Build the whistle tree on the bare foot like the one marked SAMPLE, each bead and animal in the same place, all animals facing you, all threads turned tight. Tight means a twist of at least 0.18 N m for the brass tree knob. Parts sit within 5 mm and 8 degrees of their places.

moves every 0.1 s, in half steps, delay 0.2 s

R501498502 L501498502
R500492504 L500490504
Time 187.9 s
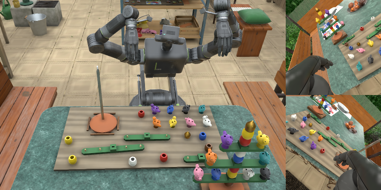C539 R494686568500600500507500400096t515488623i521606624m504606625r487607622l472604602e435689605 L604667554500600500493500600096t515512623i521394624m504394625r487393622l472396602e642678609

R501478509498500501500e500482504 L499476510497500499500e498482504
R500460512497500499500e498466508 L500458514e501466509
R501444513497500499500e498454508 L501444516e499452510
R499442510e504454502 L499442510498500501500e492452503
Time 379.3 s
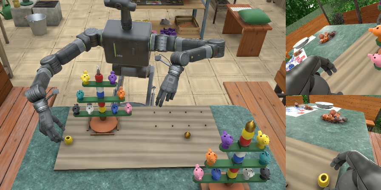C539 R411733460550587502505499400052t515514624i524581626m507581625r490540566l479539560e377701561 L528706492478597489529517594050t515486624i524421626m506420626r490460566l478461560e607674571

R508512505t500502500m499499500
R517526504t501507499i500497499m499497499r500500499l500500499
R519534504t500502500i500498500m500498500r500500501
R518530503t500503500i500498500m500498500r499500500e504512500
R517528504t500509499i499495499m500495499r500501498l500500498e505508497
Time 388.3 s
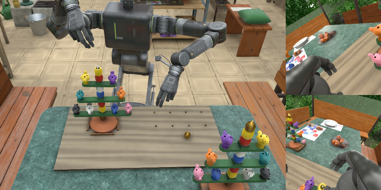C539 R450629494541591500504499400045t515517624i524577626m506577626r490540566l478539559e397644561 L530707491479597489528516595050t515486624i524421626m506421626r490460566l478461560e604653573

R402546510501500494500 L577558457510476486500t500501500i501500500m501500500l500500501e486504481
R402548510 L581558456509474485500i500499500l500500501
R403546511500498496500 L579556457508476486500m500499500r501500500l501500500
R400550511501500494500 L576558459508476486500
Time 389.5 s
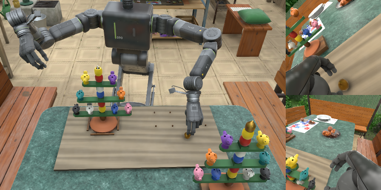C539 R394659498549587502504500400045t515517624i524577626m506577626r490540566l478539559e367669579 L563733473500600500495500600046t515484624i524423625m506423625r491460566l479461560e597658563

hold
hold
hold
hold
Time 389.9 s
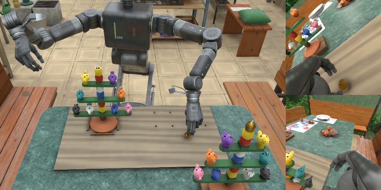C539 R390661498550586501504499400045t515517624i524577626m506577626r490540566l478539559e366670581 L564733472501600500495500600046t515484624i524423625m506423625r491460566l479461560e597658563

R502498503
hold
hold
R501496502
hold
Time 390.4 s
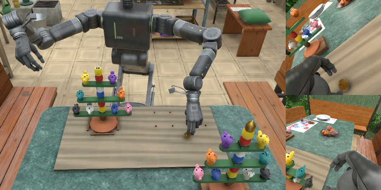C539 R390661498550587501504499400045t515517624i524577626m506577626r490540566l478539559e366671581 L563732472501600500495500600046t515484624i524423625m506423625r491460566l479461560e597658563

hold
R515520509497494507500t500502500i500499500m500499500 L501514502t500498500i500501500
R533546515492486514500t501508499i500496499m500496499r500500499l501500499 L501530502t500493500i500503500m500503500r500500499l500500499e491504489
R547570522488480519500t500502500i500498500m500498500r500500501l501500500e485550526 L499538503t500498500i500502500m500502500r499500500l499500500e490510488
R555576527485478521500t500508499i500495499m500495499r500500499l500500499 L498534501t500496500i500502500m500502500e491512489
R557580535484476524500t499498500i500500501m501500500r500500501l500500501 L498532501t500490498i499506499m500505499r500499498l500500499
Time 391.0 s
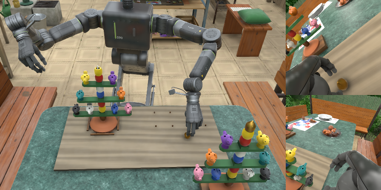C539 R393665500546589501509497400042t515519624i524576625m506576625r490540566l479539559e366674582 L564736473501600500495500600044t515482624i524424625m506423625r491460566l479461559e597659563

R558582539484474524500 L499526503t500496500i500505500m500504500r500500501l501500500
R557582542484474524500i500502500 L499516503t500492500i500509500m500509500r500500501
R558580544486474523500 Lt500501500i500499500m500499500r500500501
R558578547486474523500 Lt500491498i500504499m500504499r500500498l500500499
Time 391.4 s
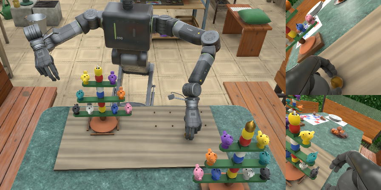C539 R404682506530595498527489404037t515521624i524574626m506573625r490540566l479539559e362685589 L563743472501600500495500600031t515474624i523429625m506428624r490460565l478461559e595661561

R556576548484476524500 Lt501483495i499506498m500506498r500500497l500500497
R555572546484476524500 Lt502480494i499509498m500509497r500500497l501500497
R554566541484474524500 L501492502i499509498m500509497r500500497
R556560533485474526500 L500472500i499510498m499510497r500500497l501499498
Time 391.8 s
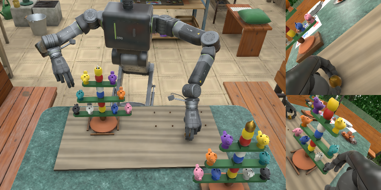C539 R416699515514599491545485412040t515520624i524575625m507574625r490540566l479539560e361694597 L563744472501600500495500600025t515471623i524432625m506431624r490460564l479461558e595662561

R556554526487474525500 L494448501t501483495l500500498
R557548519486476523500 L470430505500498500500r500500497l500500498
R555542515484476524500 L444424512l500500498
R555536508484474524500 L421424514500498500500e484462489
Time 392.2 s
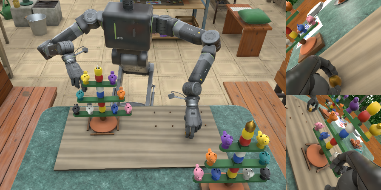C539 R425711521501599483561486422040t515520624i524575625m507574625r490540566l479539560e362699600 L563741472500600500495500600024t516470623i524432625m506431624r490460561l479460555e596660562

R554532504484474524500 L412426515500496500500r500499498l500499498
R554530499484476524500 L414430516
R553530498484476524500 L416428517500496500500
R550534490485478521500 L420424519500496500500r500499499l500499499
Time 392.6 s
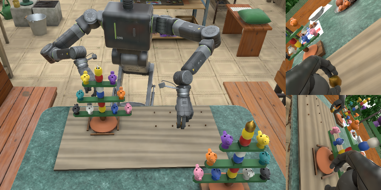C539 R438720522486594470578491438040t515520624i524575625m507574625r490540566l479539560e367703596 L549725475500600500493500600023t515471623i524433625m505432625r490460559l479460553e593653560

R542540481488480519500 L418420521500494500500e462456481
R528542473493486511500 L418420521500494500500e457454480
R512536471496494505500 L421420521500494500500r499499499l500499499e452454480
R502522480 L424418522500494500500
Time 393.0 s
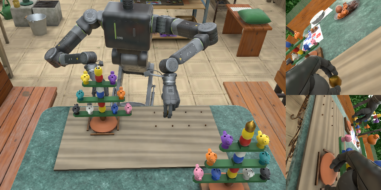C539 R448728519478588458587499451040t515520624i524575625m507574625r490540566l479539560e374707590 L532710478500600499490501599023t515471623i524433625m505432625r490459557l478459552e587646556

L424418522500494500500
L425416523500494500500
L427418522502494499500e441454490
L425416523500494500500e435452491
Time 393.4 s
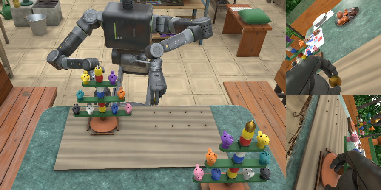C539 R450733515477587456589500454040t515520624i524575625m507574625r490540566l479539560e377709589 L516693482500600499485501599023t515471623i524433625m505432625r490458556l478458551e577637553

L424418522500494500500e436454495
L422422523500494500500e429458495
L419424522500492500500e423460498
L418428521500492500500e419466499
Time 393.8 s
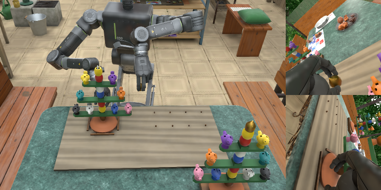C539 R449733515477587456589500454040t515520624i524575625m507574625r490540566l479539560e377709589 L501677486501600500481501598023t515471623i524433625m505432625r490458556l478458551e565627551

L413430519500494500500e412468503
L410436519500494500500e403474504
L407442518500492500500e397480508
L404446516500492500500e390486513
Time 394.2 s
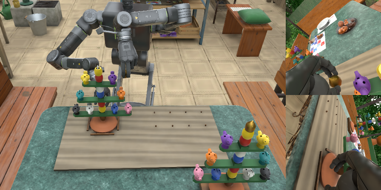C539 R449733515477587456589500454040t515520624i524575625m507574625r490540566l479539560e377709589 L486664489501600500476500597023t515471623i524433625m505432625r490458556l478458551e548620551

L407454514498494501500e392494516
L420466512498494501500e404508513
L442478508e423518506
L472488504
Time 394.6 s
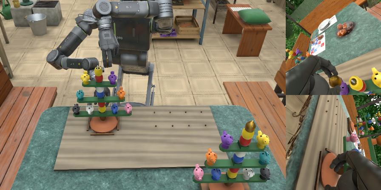C539 R449733515477587456589500454040t515520624i524575625m507574625r490540566l479539560e377709589 L464652493501600500471500596023t515471623i524433625m505432625r490458556l478458551e526616553

hold
hold
hold
hold
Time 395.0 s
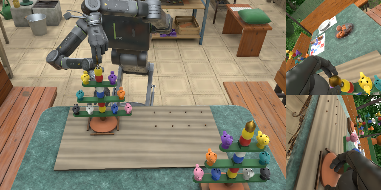C539 R449733515477587456589500454040t515520624i524575625m507574625r490540566l479539560e377709589 L455649494501600500469500595023t515471623i524433625m505432625r490458556l478458551e516619554

hold
hold
L506498501
hold
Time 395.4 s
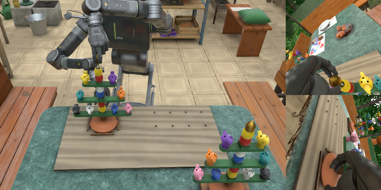C539 R449733515477587456589500454040t515520624i524575625m507574625r490540566l479539560e377709589 L455649494500600500469500595023t515471623i524433625m505432625r490458556l478458551e516619554

hold
hold
R504510491 L499508503494500499500t501483495i498510497m501509497r500499499
R503520479 L499518506490500499500e512510490
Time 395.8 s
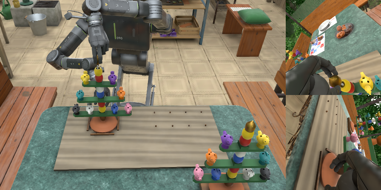C539 R449733515477587456589500454040t515520624i524575625m507574625r490540566l479539560e377709589 L456649493500600500469500595023t515471623i524433625m505432625r490458556l478458551e517619554

R503524479 L500520504491500501500e515514486
R503518486 L504514502496500500500e511516488
R504514495 L502512503
R503512501 L502514503
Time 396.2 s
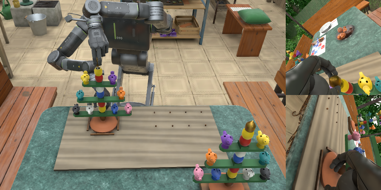C539 R449737512477587456589500454040t515520624i524575625m507574625r490540566l479539560e378710588 L455653494501600495469505595024t515471624i524433625m506432625r490457556l478458551e519620552

R501506502
hold
L501498502
hold
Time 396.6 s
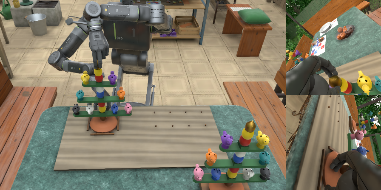C539 R450739511477587456589500454040t515520624i524575625m507574625r490540566l479539560e379711589 L455655494501600494469506595024t514471624i524433625m506432625r490457556l478458551e520622551

hold
R501502502
R501506502 Lt503482495
R501512502
R500514500
Ri501501501
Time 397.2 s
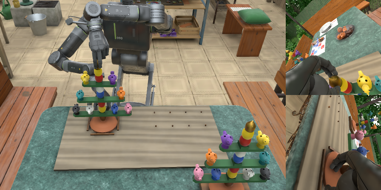C539 R450740511477587455589500454040t515520624i523574625m507574625r490540566l479539560e379711589 L455655494501600495469505595024t514471624i524433625m506432625r490457556l478458551e519622551

R497512499
R497512499i501503501m499502501
Ri501504501m499503501
hold
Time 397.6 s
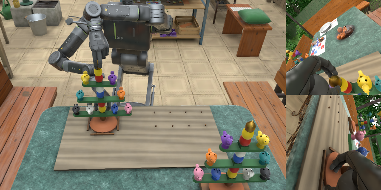C539 R450740511478586455589498454038t515520624i523571625m506573625r490540566l479539560e379712589 L455655494501600495469505595023t515471624i524433625m506431625r490457556l478458551e519622551

Ri501505502
Ri501506502m500504502
L501498502498504501500
R496512498i501507501 L501498502500520500500
Ri502507501m501504501 L502498499501540497500
Ri502508501 L502498499501568497500
L501500502501592497500e583518478
